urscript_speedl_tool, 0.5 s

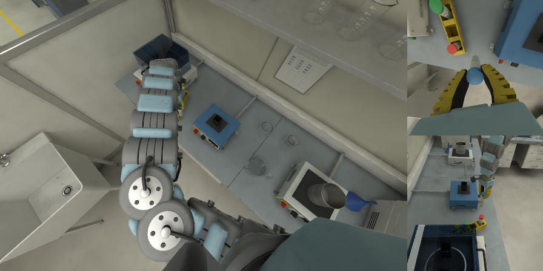R -147 699 461, 0 100 0, 98 0 -22, 26. Base. Camera 927, 0 93 36, 100 0 0

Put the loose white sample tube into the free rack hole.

speedl(in_tool([0.000, 0.000, 0.000, 0.00, 0.00, 0.00]), a=5)
rq_move(245)
set_base([0.228, 0.004, -0.153])
